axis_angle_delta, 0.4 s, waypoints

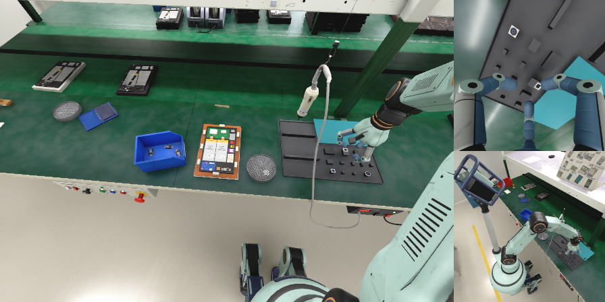R 450 -206 62, -1 1 -100, 100 4 -1, 42, tips 0 -29 132, 25 14 132, -25 14 132. Base. Head 5 58. Camera 50 216 636, 53 5 -85, 9 -100 0

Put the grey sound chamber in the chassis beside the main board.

position: 1.7 -0.7 -2.5; rotation: -0.37 -0.92 0.07 0.7; gripper: 4.2; index: 0.0 0.0 0.0; middle: 0.0 0.0 0.0
base: 0.0 0.0 0.0
